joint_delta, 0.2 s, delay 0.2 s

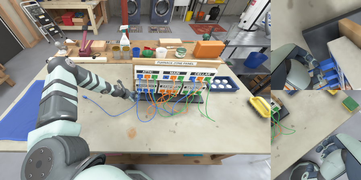R joints 152 55 37 83 74 -50 -8, 463 -333 347, -20 80 -57, 58 -37 -72, 20, tips 14 17 90, 14 62 92, 5 37 62, -8 34 56. L joints 110 51 18 99 -16 -1 106, 560 264 72, 83 -54 -9, 15 6 99, 0, tips 11 -33 89, 16 -44 92, 6 -38 52, -8 -36 47. Torso joints 827. Base. Head 31 49. Camera 117 38 677, 56 34 -75, 52 -86 0

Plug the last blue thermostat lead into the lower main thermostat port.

R496497501498498499502499t500500500i500500500m500500499r500500500 L502495506474509475522500t509475480i507525476m500500500r500500500 B500500500 E499500
